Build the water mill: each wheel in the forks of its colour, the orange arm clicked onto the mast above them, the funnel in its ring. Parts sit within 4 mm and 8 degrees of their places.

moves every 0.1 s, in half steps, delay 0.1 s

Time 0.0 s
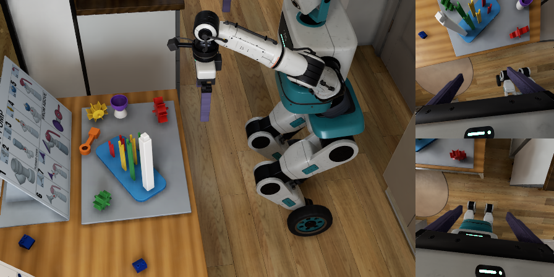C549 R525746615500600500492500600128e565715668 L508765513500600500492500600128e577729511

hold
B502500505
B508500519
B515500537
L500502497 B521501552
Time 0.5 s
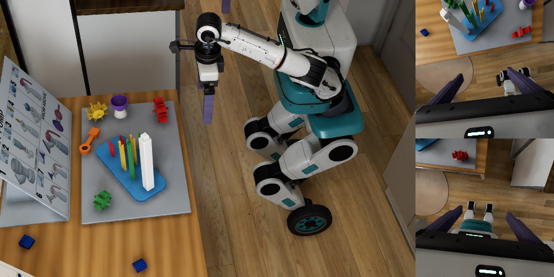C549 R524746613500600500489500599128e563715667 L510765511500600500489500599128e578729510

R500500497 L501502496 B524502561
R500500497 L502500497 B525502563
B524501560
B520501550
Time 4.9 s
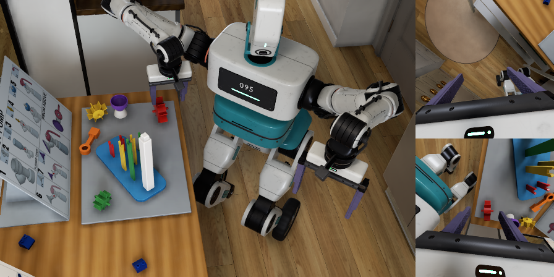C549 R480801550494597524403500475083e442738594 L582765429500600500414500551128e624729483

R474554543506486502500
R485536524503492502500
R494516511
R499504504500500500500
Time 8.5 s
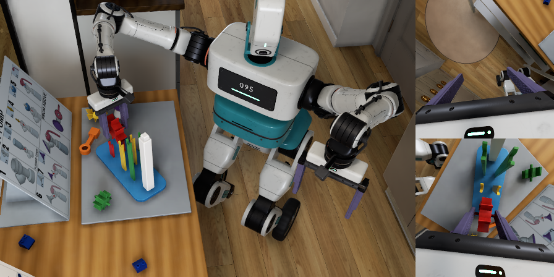C549 R441807520500600501422500437056e433753593 L582765429500600500414500551128e624729483

hold
hold
R503516500
R503532500
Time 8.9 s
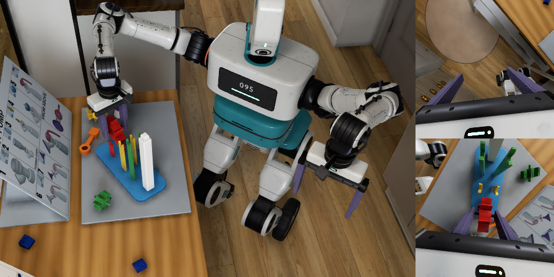C549 R441807519500600500422500437056e433753593 L582765429500600500414500551128e624729483

R502544501
R500548500
R500544500
R500536500
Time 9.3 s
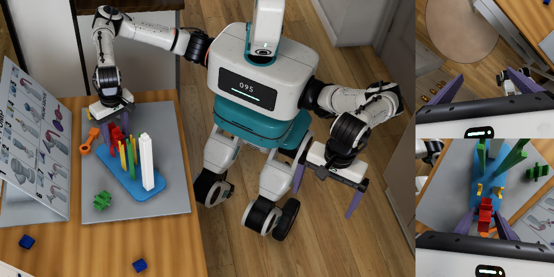C549 R442816519500600500422500437056e431756593 L582765429500600500414500551128e624729483

R500526500
R500518500500500500519e500500503
hold
hold
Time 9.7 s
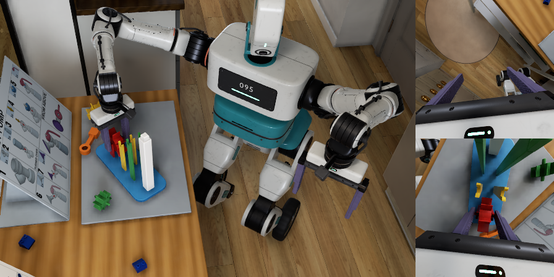C549 R442822519500600500422500437056e431758594 L582765429500600500414500551128e624729483

hold
hold
hold
hold
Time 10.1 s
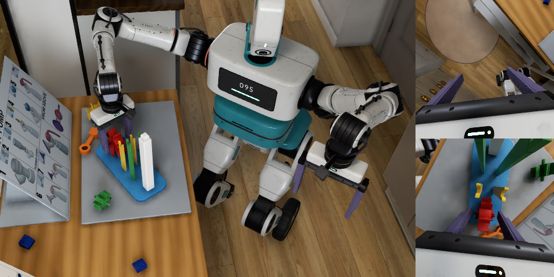C549 R442822519500600500422500437075e431758594 L582765429500600500414500551128e624729483

hold
R500484500
R495466504500496500508
R470450517500482500500
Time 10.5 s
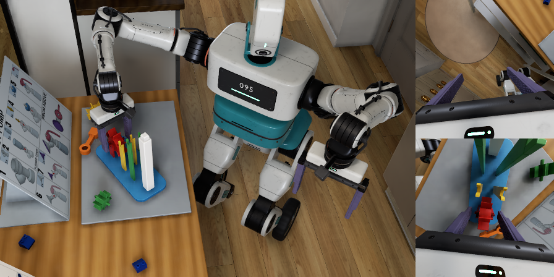C549 R441820520500600500423500437075e431758594 L582765429500600500414500551128e624729483

R442446532500466500500
R431462546500446500500
R434484558500430500500e495518551
R443496567500422500500e497520558
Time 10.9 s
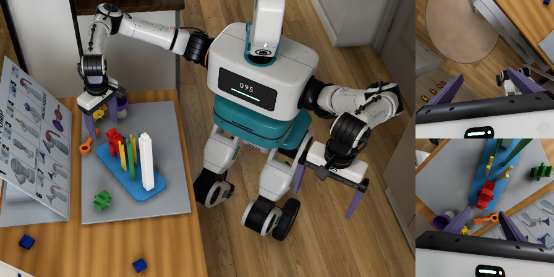C549 R431811526500600500440500420083e431759600 L582765429500600500414500551128e624729483

R452502569502420501500
R464506573502420501500
R473510580502420501500
R484514585500426500500
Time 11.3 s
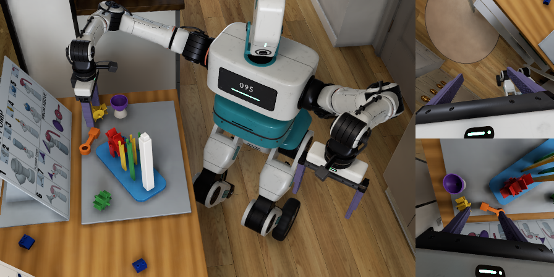C549 R420811543500600500503500400083e430765612 L582765429500600500414500551128e624729483

R494516582500434500500
R501518563502454501500
R506516539502474501500
R504510518
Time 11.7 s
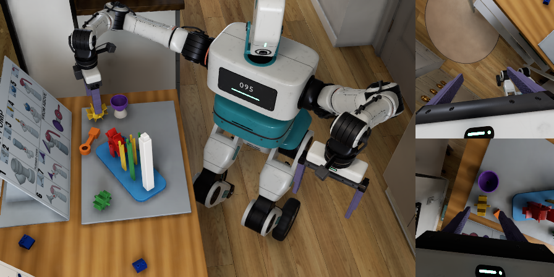C549 R419814558500600500541500409083e432775626 L582765429500600500414500551128e624729483

R501504506500498500500
hold
hold
R502518501
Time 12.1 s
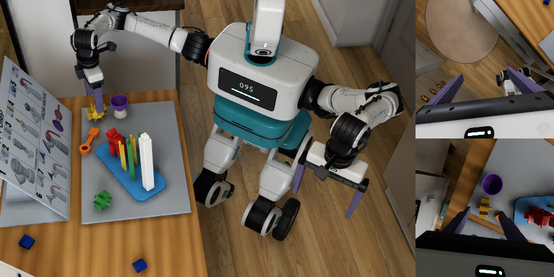C549 R419816560500600500546500411083e433777628 L582765429500600500414500551128e624729483

R502538504
R499552504
R500554500
R500542500
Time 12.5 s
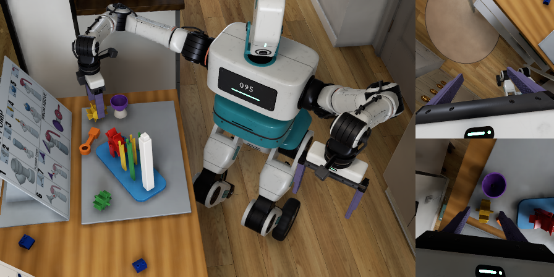C549 R420824561500600500546500411083e434779630 L582765429500600500414500551128e624729483

R500528500500500500469
R500516500
R500508500
hold
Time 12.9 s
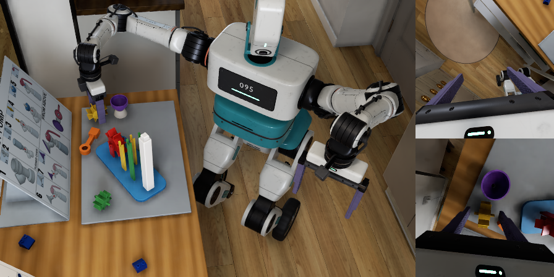C549 R420830561500600500546500411077e434781632 L582765429500600500414500551128e624729483

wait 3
R500500500500500500495
hold
hold
R501482498
R504460495500502500500
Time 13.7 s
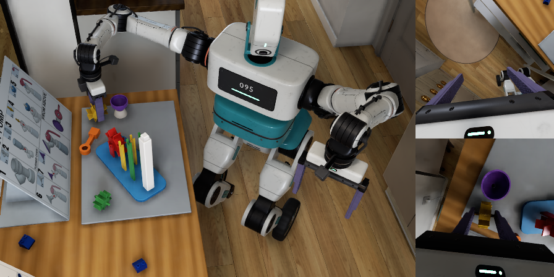C549 R420830561500600500546500411056e435781632 L582765429500600500414500551128e624729483

R511434478500512500500
R522414459501526498500e486446455
R534410443501542498500e485434439
R542416434500556500500e490432433
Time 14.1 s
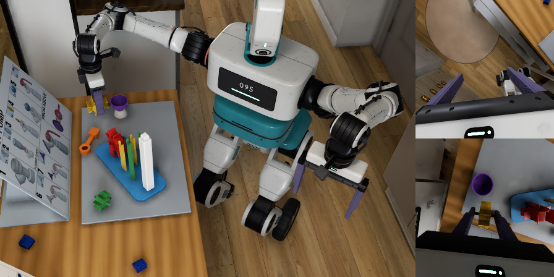C549 R422817556500600500537500407056e432775626 L582765429500600500414500551128e624729483

R547430426500564500500
R547438423500568500500
R548446418500570500500
R550454415498572499500e516438425
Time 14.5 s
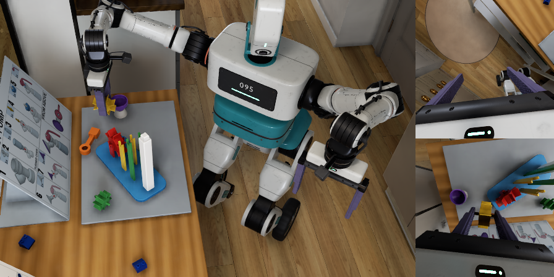C549 R433799538500600501485501401056e431760610 L582765429500600500414500551128e624729483

R553462412498570499500e523440422
R554470410500566500500e528446419
R556486407500560500500e530458415
R554500410497550500500e530470423
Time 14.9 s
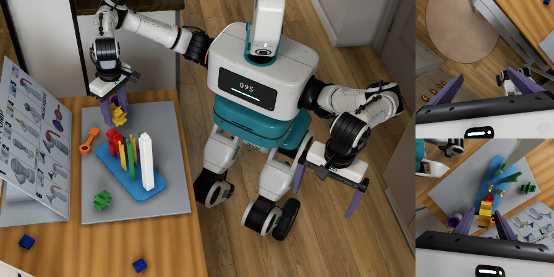C549 R443792521500600501443501418056e436747592 L582765429500600500414500551128e624729483

R539512434497534500500e522484444
R523516462498518499500
R509512484498508499500
hold
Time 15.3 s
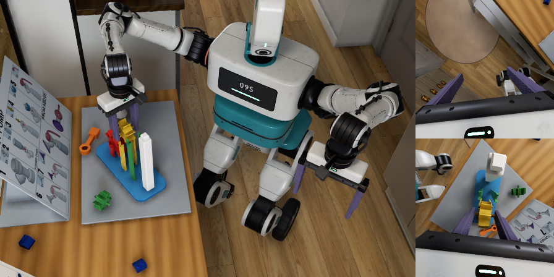C549 R452793507500600501423501436056e441743579 L583765429500600500414500551128e624729483

hold
hold
hold
R500512500
R500526500
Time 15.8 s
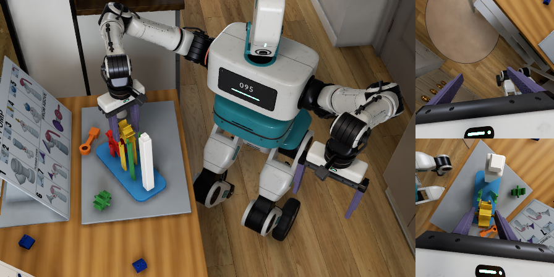C549 R452794506500600500422500437056e441743579 L582765429500600500414500551128e624729483

R499538502
R500540500
R500536500
R500530500
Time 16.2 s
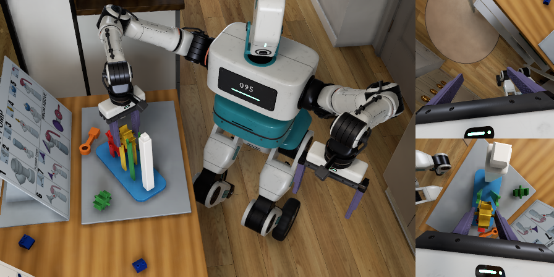C549 R452801506500600500422500437056e439746579 L582765429500600500414500551128e624729483

R500522500
R500514500500500500519e500498503
hold
hold
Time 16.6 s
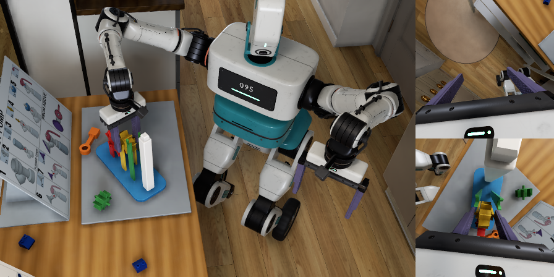C549 R452806506500600500422500437056e438747580 L582765429500600500414500551128e624729483

hold
hold
hold
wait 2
R497484500
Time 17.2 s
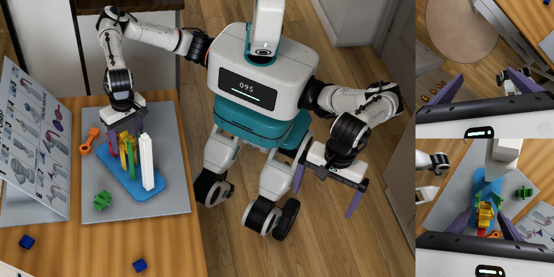C549 R452806506500600500422500437075e438747580 L582765429500600500414500551128e624729483

R493464502500500500508
R478436506500510500500
R458420509500522500500
R434428498500538500500
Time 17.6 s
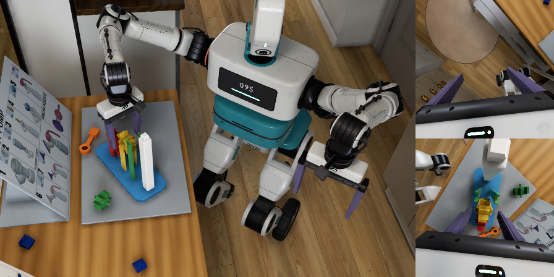C549 R450798507500600500421500439075e439745580 L582765429500600500414500551128e624729483

R419454482502550501500e519484474
R426500458502560501500e520494453
R447538434500564503500e519510437
R468560422500566503500e519522427
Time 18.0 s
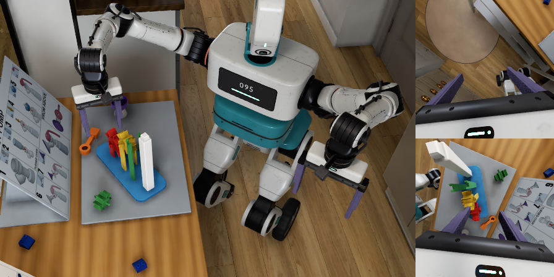C549 R435789503501600500404501471083e442742575 L582765429500600500414500551128e624729483

R488568419499568502500e523526425
R502574420499566502500e527532426
R511576418499562502500e531538424
R517574420499556502500
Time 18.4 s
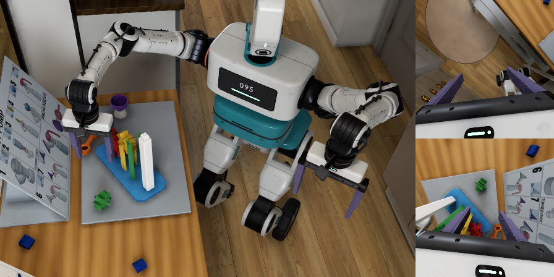C549 R431802486500600501402500520083e448748558 L583765429500600500414500551128e624729483

R519570427499546502500
R516556447499530502500
R511538468497516500500
R505518486
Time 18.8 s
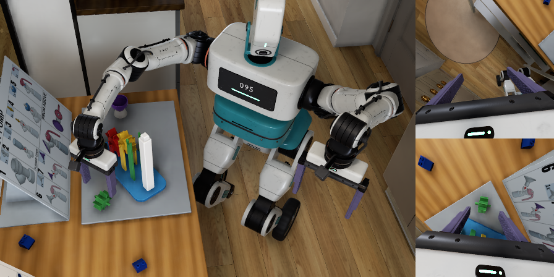C549 R435817472500600501415499552083e456758543 L582765429500600500414500551128e624729483

R501506496500502500500
hold
R500500500
hold
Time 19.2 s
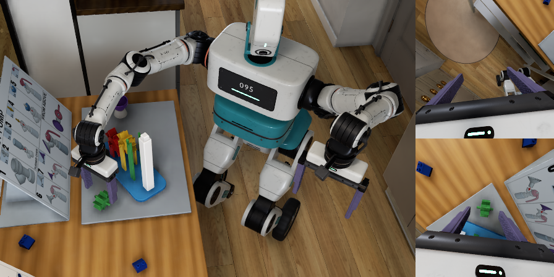C549 R435819470500600501416500555083e457759541 L583765429500600500414500551128e624729483

hold
hold
R499498502
hold
hold
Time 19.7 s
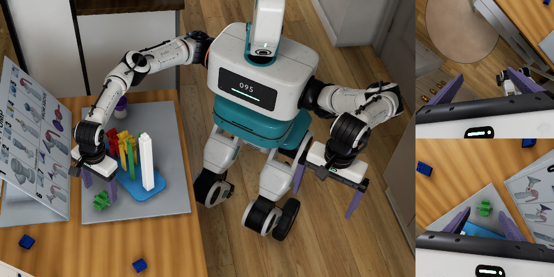C549 R435819470500600500416500555083e456759541 L582765429500600500414500551128e624729483

hold
R500518497
R501534496
R500546497
R500546500
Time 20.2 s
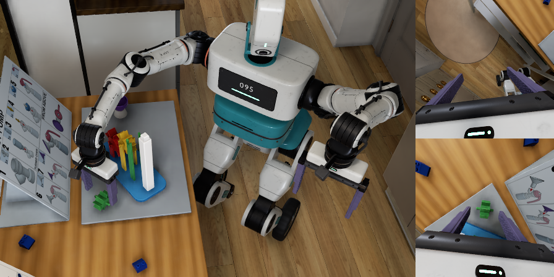C549 R435823470500600501416500555083e456761541 L582765429500600500414500551128e624729483

R500538500
R500524500498500499470e495500504
R500512500e498496503
R498506499499500502500
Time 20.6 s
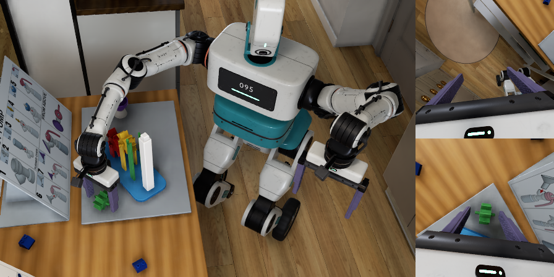C549 R435831470500600500416500555083e454763542 L582765429500600500414500551128e624729483

hold
hold
hold
R500500500500500500495
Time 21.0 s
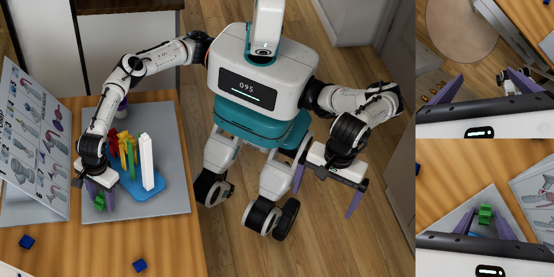C549 R435832469500600500416500555056e454763542 L582765429500600500414500551128e624729483

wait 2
R500484500
R499462502500498500500
R497432508500488500500
R492410514500476500500
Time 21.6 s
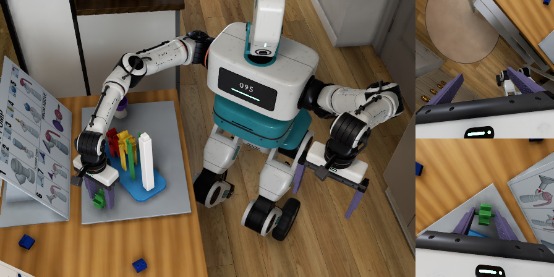C549 R435829469500600500416500554056e454762543 L582765429500600500414500551128e624729483

R491398523500462500500
R495396531503450500500
R501402536502442501500e507452520
R512408541500436500500e499446534
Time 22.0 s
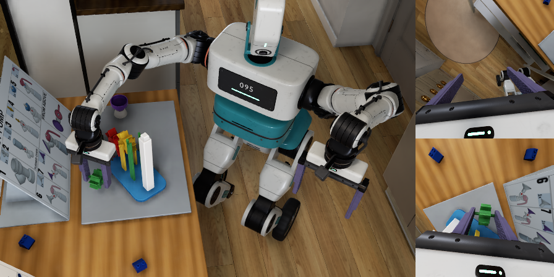C549 R433807474500600500404500530056e456754545 L582765429500600500414500551128e624729483

R523416547500434500500
R536424552501434498500
R552436554503436500500
R568448553501438498500
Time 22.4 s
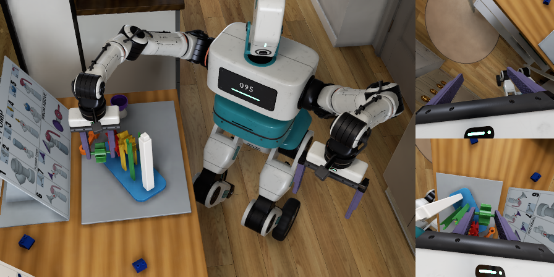C549 R438788484500600500402500481056e454743554 L582765429500600500414500551128e624729483

R580466549501446498500e487470555
R584484545501456498500
R566500529501470498500
R541510515501484498500
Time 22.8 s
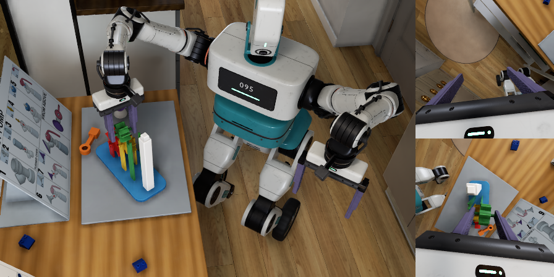C549 R454780495499600500418499443056e451737566 L582765429500600500414500551128e624729483

R518510506501494498500
R507504500
hold
hold
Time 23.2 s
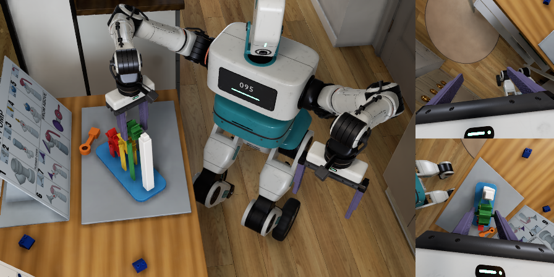C549 R460781497500600500423500437056e450737568 L582765429500600500414500551128e624729483

hold
hold
hold
R500502500
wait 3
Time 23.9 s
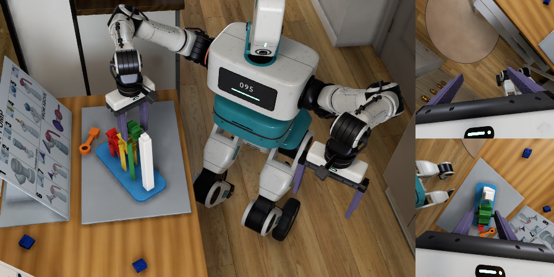C549 R460782497500600500422500437056e450737568 L582765429500600500414500551128e624729483

R498510499
R498522499
R500532500
R500536500
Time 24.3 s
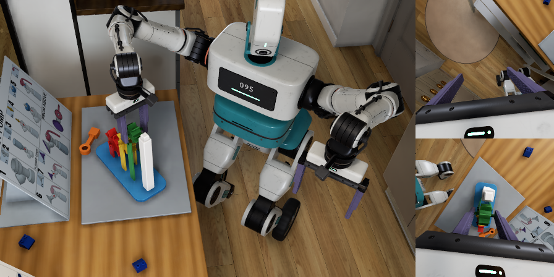C549 R460785497500600500422500437056e449738568 L582765429500600500414500551128e624729483

R500532500e492506507
R501524498
R500516500
R500512500500500500519
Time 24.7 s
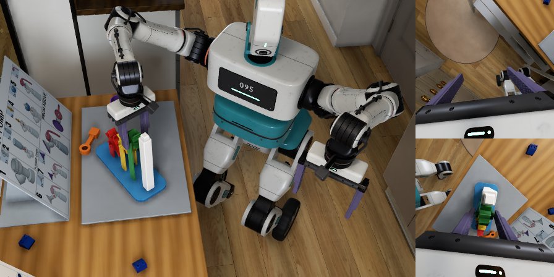C549 R460791496500600500422500437056e447739569 L583765429500600500414500551128e624729483

R500506500
hold
R500500500
hold
